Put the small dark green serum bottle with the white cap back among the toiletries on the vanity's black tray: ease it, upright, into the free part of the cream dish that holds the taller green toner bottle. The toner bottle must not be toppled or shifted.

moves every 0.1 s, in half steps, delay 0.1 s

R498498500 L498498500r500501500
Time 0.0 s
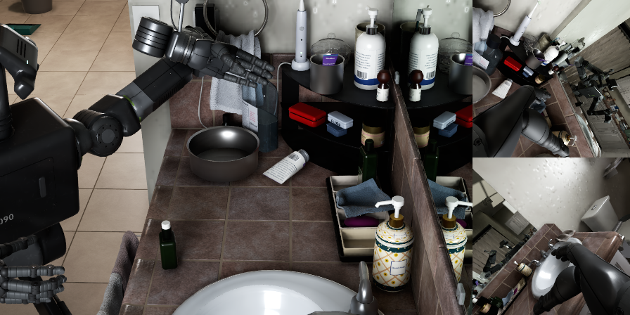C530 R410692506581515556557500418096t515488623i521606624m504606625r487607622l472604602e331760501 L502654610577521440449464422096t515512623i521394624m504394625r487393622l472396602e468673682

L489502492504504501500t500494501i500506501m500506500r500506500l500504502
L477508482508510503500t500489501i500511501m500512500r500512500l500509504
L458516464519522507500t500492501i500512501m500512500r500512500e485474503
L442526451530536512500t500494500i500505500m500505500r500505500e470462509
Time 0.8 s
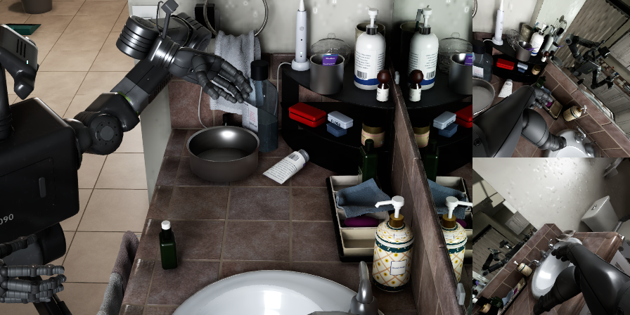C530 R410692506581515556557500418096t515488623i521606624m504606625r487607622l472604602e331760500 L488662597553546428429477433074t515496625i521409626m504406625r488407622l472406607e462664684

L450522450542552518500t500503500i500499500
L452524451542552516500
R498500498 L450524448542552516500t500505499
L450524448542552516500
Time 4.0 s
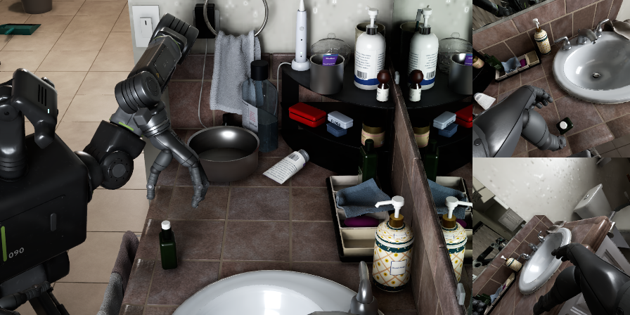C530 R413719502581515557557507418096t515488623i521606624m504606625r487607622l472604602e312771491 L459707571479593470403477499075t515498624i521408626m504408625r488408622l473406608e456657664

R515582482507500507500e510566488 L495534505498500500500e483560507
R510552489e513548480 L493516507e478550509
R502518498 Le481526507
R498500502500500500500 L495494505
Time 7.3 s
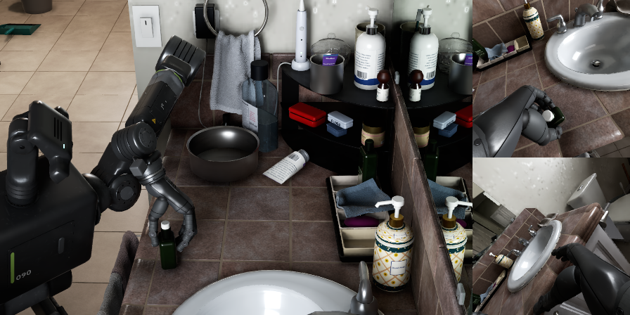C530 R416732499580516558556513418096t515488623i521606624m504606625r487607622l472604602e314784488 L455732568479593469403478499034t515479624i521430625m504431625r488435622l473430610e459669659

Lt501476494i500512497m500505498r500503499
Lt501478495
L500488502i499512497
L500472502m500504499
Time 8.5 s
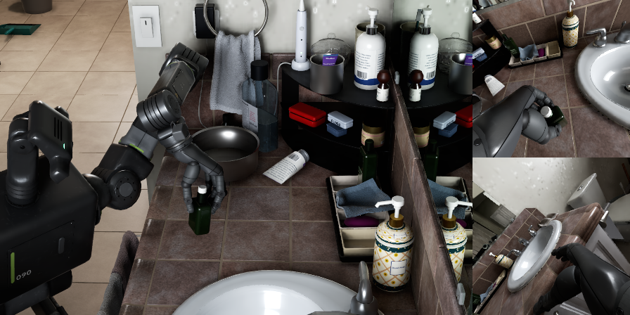C530 R416732499580516558556513418096t515488623i521606624m504606625r487607622l472604602e314784488 L475719582489593464408477468029t516476624i521431626m504432625r487434622l473435610e460678669

L592498571500440498500
L594498573500438498500t500481495i500513497
L594498572502438498500e479488505
L594498572502436498500e476476496
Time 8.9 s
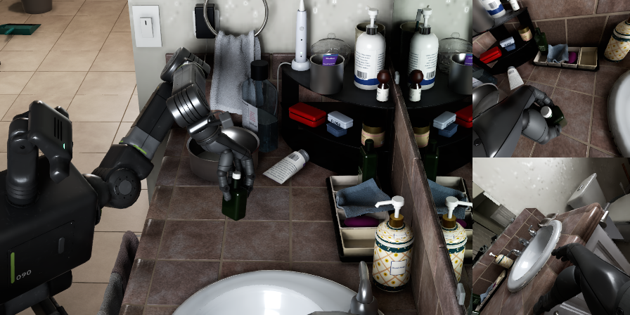C530 R416732499580516558556513418096t515488623i521606624m504606625r487607622l472604602e314784488 L493719595503592462426477437029t516476624i521431626m504432625r487434622l473435610e460683674

L594496571502438498500e483476491
L594496570500440498500
L596498570500444498500
L596498570500448498500
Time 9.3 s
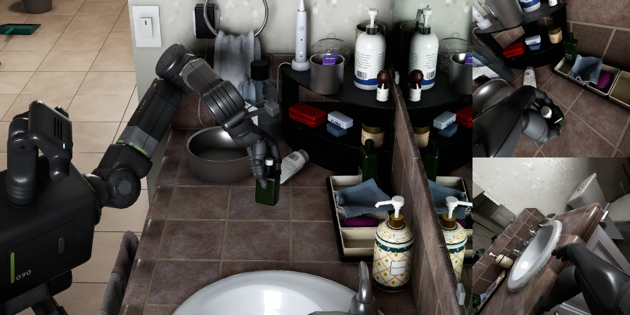C530 R416732499580516558556513418096t515488623i521606624m504606625r487607622l472604602e314784488 L511719608517593466456477414029t516476624i521431626m504432625r487434622l473435610e458680673

L594496570500454498500
L591496567500460498500
L578496559502472498500
L560496546502484498500t499481495r501504498
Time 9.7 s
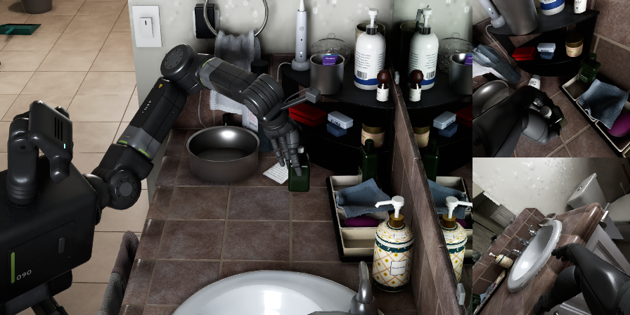C530 R416732499580516558556513418096t515488623i521606624m504606625r487607622l472604602e314784488 L529719621526593472482477405029t516476624i521431626m504432625r487434622l473435610e461679670

L536496528
L514496512500498498500
hold
Lr500503499
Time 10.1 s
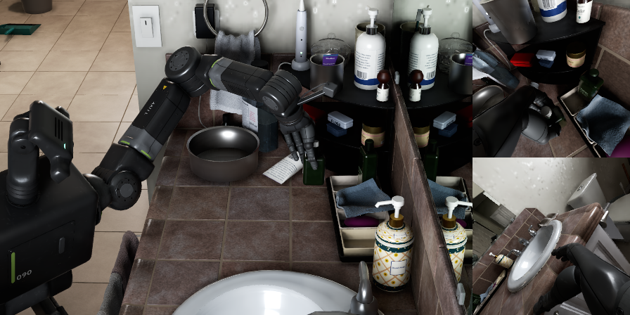C530 R416732499580516558556513418096t515488623i521606624m504606625r487607622l472604602e314784488 L536719626527593474486477404029t515476624i521431626m504432625r488434621l473435610e463680668

hold
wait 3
L496494499
hold
hold
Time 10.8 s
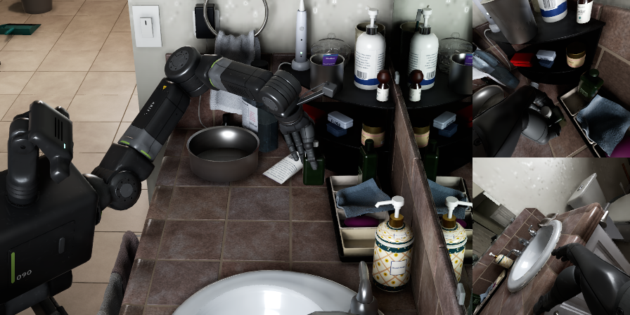C530 R416732499580516558556513418096t515488623i521606624m504606625r487607622l472604602e314784488 L536719626527593474486478404029t515476624i521431626m504432625r487434622l473435610e463680668

hold
L515496506502500500500
L537496512508498501500
L562496518514498502500
L574498520516496501500
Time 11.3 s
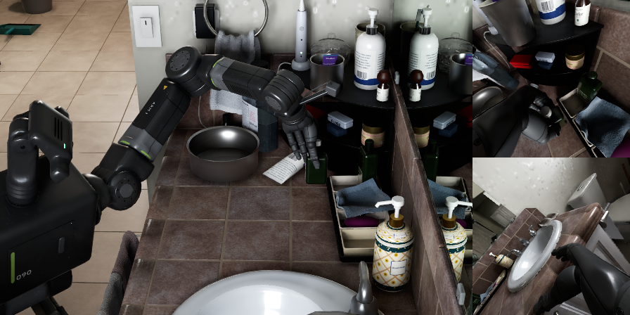C530 R416732499580516558556513418096t515488623i521606624m504606625r487607622l472604602e314784488 L539718627527593476486479403029t515476624i521431626m504432625r487434622l473435610e465679667

L575506522512498500500
L563516522508498499500
L540526516
L517530509
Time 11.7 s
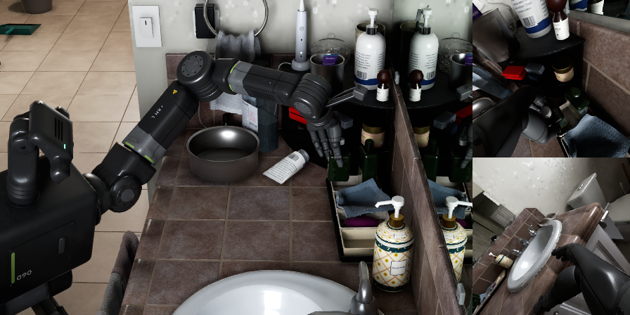C530 R416733499580516558556513418096t515488623i521606624m504606625r487607622l472604602e314784488 L552720631526595484488487402029t515476624i521431626m504432625r487434622l473435610e472679658

L502530500
L496530499
L496530499
L498526500
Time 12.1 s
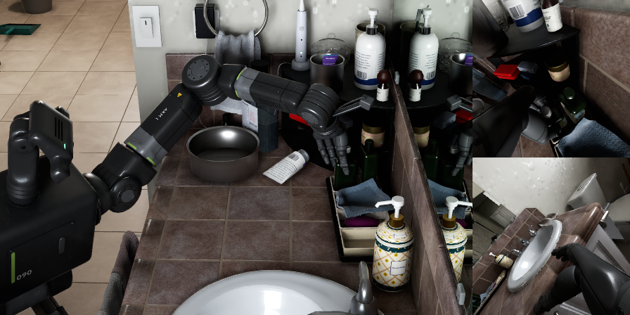C530 R416732499580516558556513418096t515488623i521606624m504606625r487607622l472604602e314784488 L555727632526595485488488401029t515476624i521431626m504432625r487434622l473435610e474682659

L498516500
hold
hold
hold
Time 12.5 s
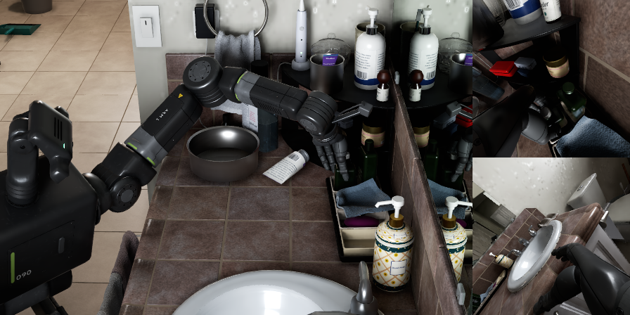C530 R416732499580516558556513418096t515488623i521606624m504606625r487607622l472604602e314784488 L555730632527595485488488401029t514476624i521432626m504432625r487434622l473435610e474683660

L498504502t501490498i500506498m500502499r500502500
Lt500499500i500499500m500500501r500500501
Lt500501500m500499500r500499500l500499500
Lt500501500i500498500m500498500r500498500l500498500
Lt500501500i500498500m500497500r500497499l500497500
Lt500502500i500497500m500497500r500496500l500496500
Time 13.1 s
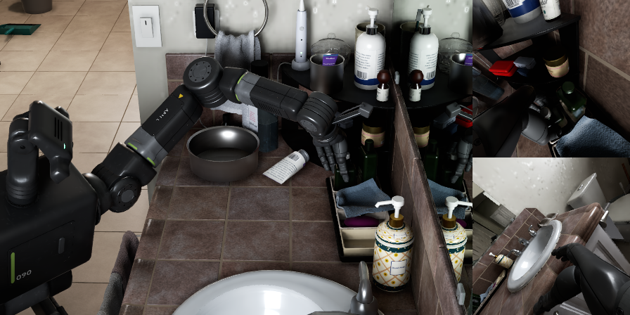C530 R416733499580516558556513418096t515488623i521606624m504606625r487607622l472604602e314784488 L555731632527595485488488401033t515479625i521430626m504431625r487433622l473434610e474683660

Lt500508500i500491500m500492500r500490500l500488500
Lm500492500r500490500l500487500
Lt500505500r500492500l500489499
hold
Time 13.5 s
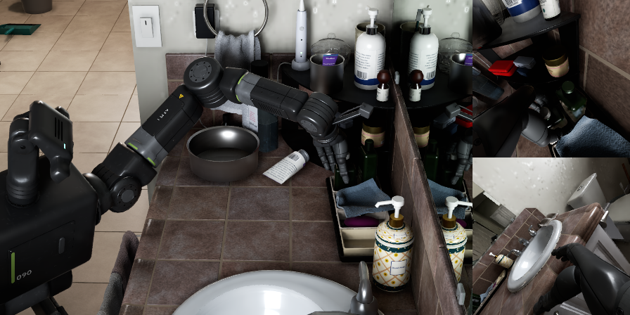C530 R416732499580516558556513418096t515488623i521606624m504606625r487607622l472604602e314784488 L555731632526595485488488401046t515485625i521423626m504424625r487424622l472423610e474683660

Ll500498500
hold
L492490499
L486480500
L472462500
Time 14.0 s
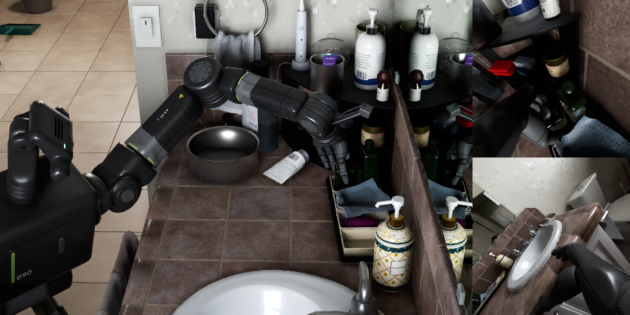C530 R416732499580516558556513418096t515488623i521606624m504606625r487607622l472604602e314784488 L555731632526595485488488401050t514486625i521421626m504421625r487420622l472418609e474683660

L456444497
L441432491
L429426485e456464507
L422430480e454464507
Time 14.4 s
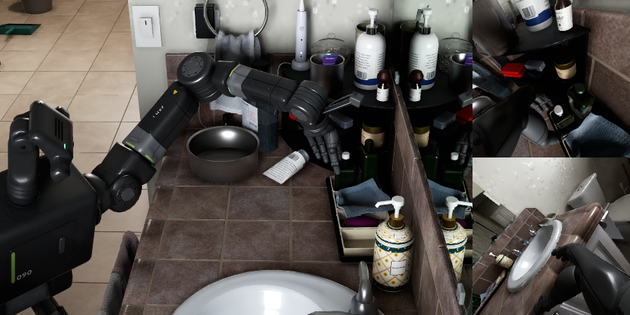C530 R416732499580516558556513418096t515488623i521606624m504606625r487607622l472604602e314784488 L548722631527595485488488401050t514486625i521421626m504421625r487420622l472418609e470680662

L419436477e455466505
L426448478e463474504
L444462483
L467478489
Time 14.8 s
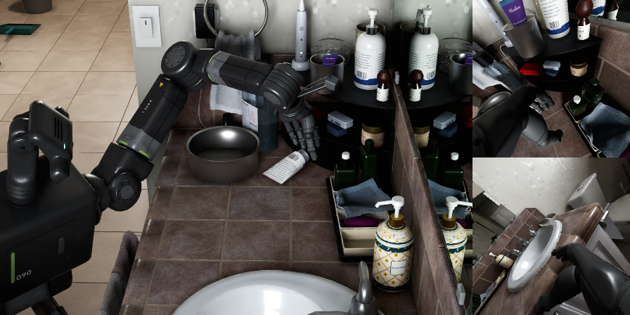C530 R416732499580516558556513418096t515488623i521606624m504606625r487607622l472604602e314784488 L534711627527595485488488401050t514486625i521421626m504421625r487420622l472418609e462674663

L485490496
hold
hold
hold
